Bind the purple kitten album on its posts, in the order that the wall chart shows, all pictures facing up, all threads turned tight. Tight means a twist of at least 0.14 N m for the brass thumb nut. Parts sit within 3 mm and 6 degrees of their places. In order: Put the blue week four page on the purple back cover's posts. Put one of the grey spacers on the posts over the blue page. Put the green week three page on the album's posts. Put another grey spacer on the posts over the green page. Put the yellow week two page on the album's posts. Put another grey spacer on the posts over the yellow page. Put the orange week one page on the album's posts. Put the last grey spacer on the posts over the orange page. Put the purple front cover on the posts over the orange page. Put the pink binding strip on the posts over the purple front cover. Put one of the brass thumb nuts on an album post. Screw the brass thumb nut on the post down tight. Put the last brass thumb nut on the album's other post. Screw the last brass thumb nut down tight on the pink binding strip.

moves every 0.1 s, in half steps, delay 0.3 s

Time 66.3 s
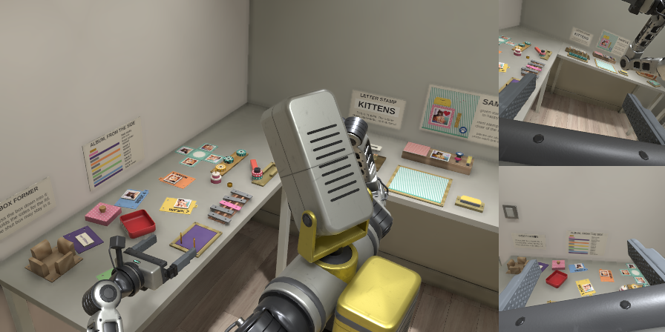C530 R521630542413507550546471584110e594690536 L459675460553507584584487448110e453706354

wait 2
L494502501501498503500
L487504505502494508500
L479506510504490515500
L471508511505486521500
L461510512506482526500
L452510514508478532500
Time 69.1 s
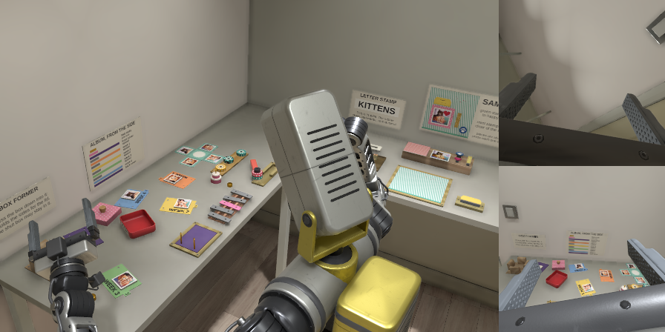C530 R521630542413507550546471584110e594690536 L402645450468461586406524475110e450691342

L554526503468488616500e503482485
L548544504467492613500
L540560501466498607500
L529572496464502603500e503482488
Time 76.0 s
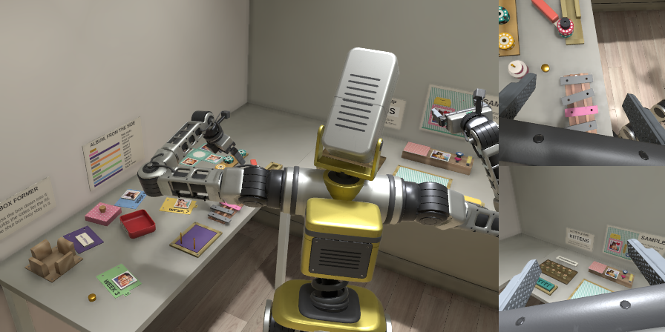C530 R656630577503507600596471499110e686690509 L490701620543582538566500425110e438673535

B562500500
B558500500
B553500500
B546500500
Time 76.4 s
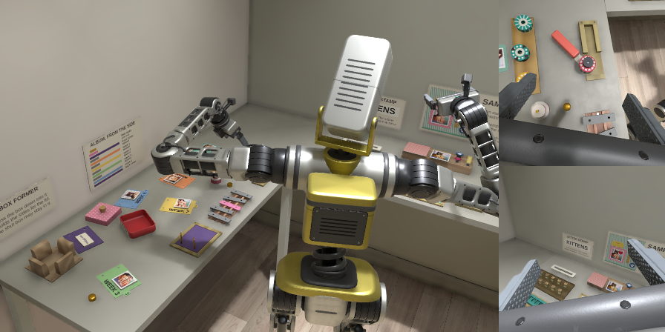C530 R660630602503507600596471499110e689690531 L494701646543582538566500425110e441673557

B540500500
B533500500
B526500500
B519500500
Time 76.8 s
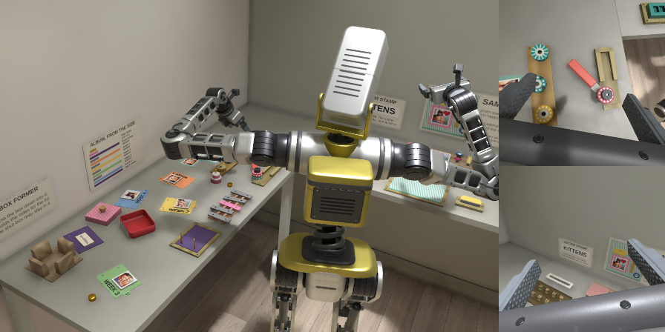C530 R663630625503507600596471499110e692690555 L497701668543582538566500425110e444673581

B511500500
hold
B499500504
B499500511
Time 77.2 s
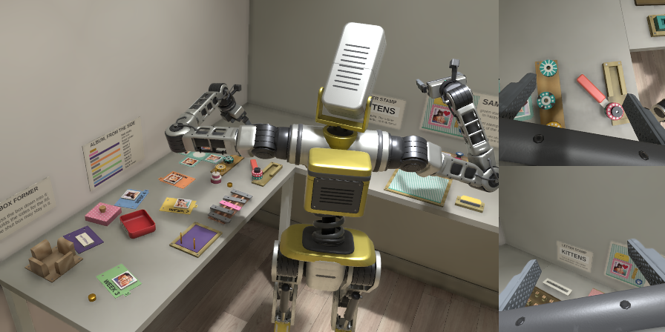C530 R664630635503507600596471499110e694690567 L498701679543582538566500425110e446673593

B500500519
B501500525
B501500531
L498500499 B500500538
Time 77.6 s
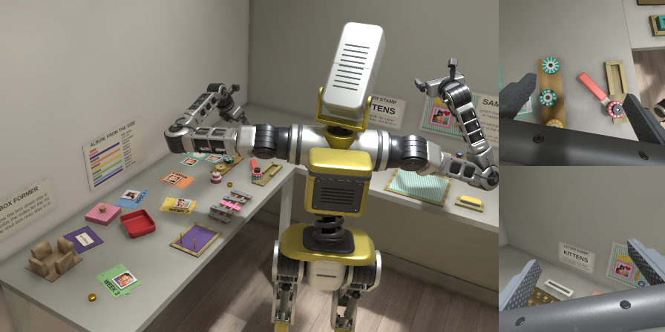C530 R663630637501507600596471501110e694690569 L495701677542582539568500426110e445673592

R499500502 B500500544
B500500549
B500500554
L500500500 B500500559
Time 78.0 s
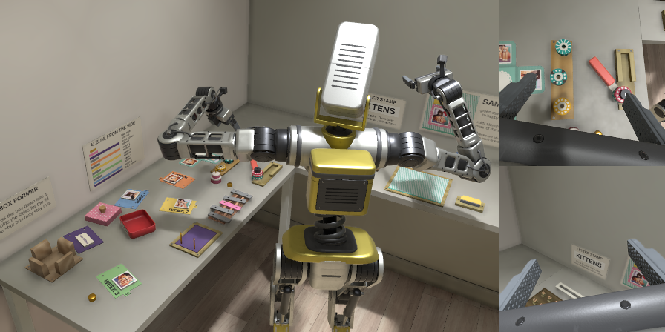C530 R653630646490507599595471511110e692690581 L482701669538582543575500434110e442673580

B500500564
B500500568
B500500572
R498500499 L498500499 B500500575
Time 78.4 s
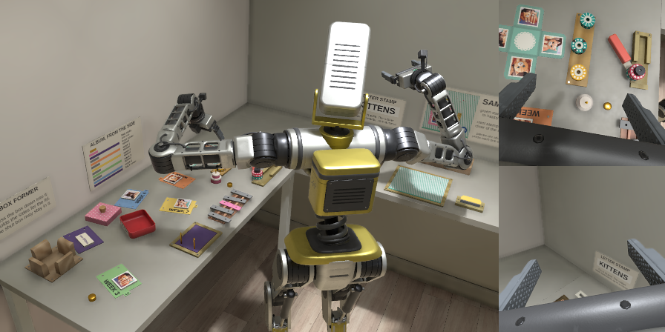C530 R635630659474507596592471527110e685690600 L463701652530582549585500448110e439672559

B500500578
B500500580
B500500582
R500500500 B500500583
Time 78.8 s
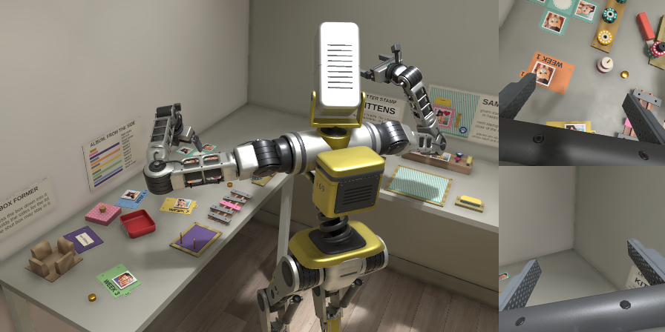C530 R609630671453507588583471547110e671689624 L443701626518582554595500468110e440672530

B500500584
B500500584
B500500583
B500500582
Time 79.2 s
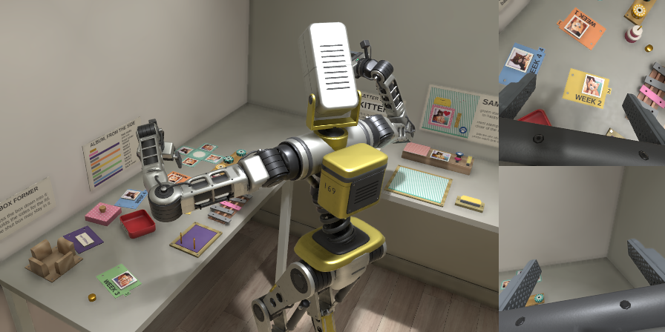C530 R577630677432507573569471566110e650689647 L428701592504582557600500493110e449672498

B500500580
B500500578
B500500576
B500500573
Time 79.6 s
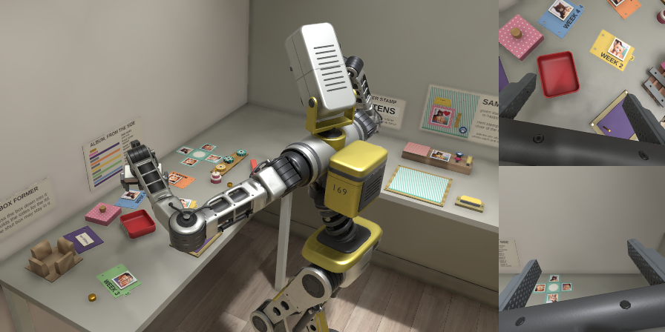C530 R545630675416507554550471582110e622689665 L422701555490582556598500518110e466672469

B500500569
L502500501 B500500565
B500500561
B500500556
